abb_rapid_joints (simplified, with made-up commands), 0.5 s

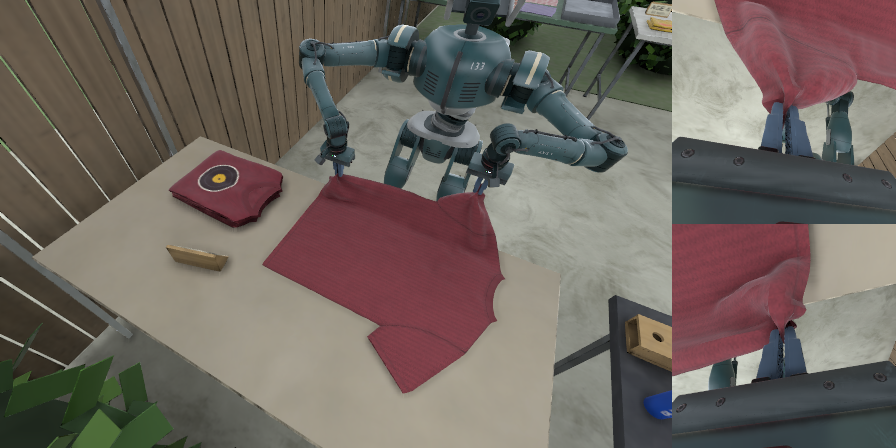R joints 96 51 -113 101 -82 77 -132, 427 -254 896, -16 1 -99, 0 -100 -1, 5. L joints 75 52 -71 116 94 -105 64, 373 209 983, -17 0 -99, 0 -100 0, 6. Torso joints 409. Base. Camera 1221 140 1661, -57 -29 -77, -47 88 2
T_ROB_R: MoveAbsJ [96.3,50.9,-113.5,101.2,-82.3,76.7,-132.5], v10, fine, tool0;
T_ROB_R: g_MoveTo 4.5;
T_ROB_L: MoveAbsJ [75.4,51.6,-71.5,115.8,93.6,-104.7,64.1], v10, fine, tool0;
T_ROB_L: g_MoveTo 5.6;
Set_torso [408.5];
Set_base [0.0,0.0,0.0];

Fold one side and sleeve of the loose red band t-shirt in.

T_ROB_R: MoveAbsJ [94.8,45.3,-112.2,89.6,-76.9,80.6,-139.0], v100, fine, tool0;
T_ROB_R: g_MoveTo 6.6;
T_ROB_L: MoveAbsJ [86.1,43.5,-81.1,94.9,98.1,-104.6,52.8], v200, fine, tool0;
T_ROB_L: g_MoveTo 7.2;
Set_torso [409.8];
Set_base [-0.1,0.0,0.0];
